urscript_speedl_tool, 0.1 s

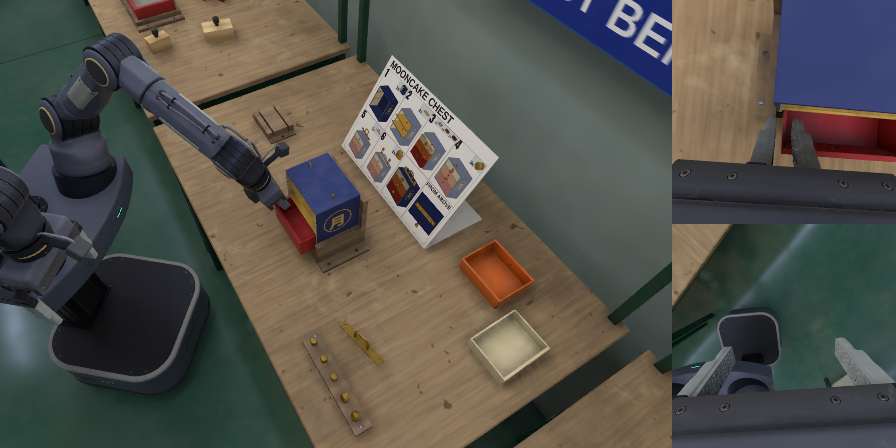R -426 680 355, 0 100 0, -17 0 -99, 110. L -128 923 712, 35 91 21, 51 0 -86, 16. Base. Camera 1023, 0 82 57, 100 0 0

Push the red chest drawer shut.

speedl(in_tool([-0.002, -0.007, -0.003, 0.00, 0.00, 0.00]), a=5) # right
rq_move(0) # right
speedl(in_tool([-0.085, 0.090, -0.095, 0.00, 0.45, 0.00]), a=5) # left
rq_move(218) # left
set_base([0.000, 0.000, 0.00])
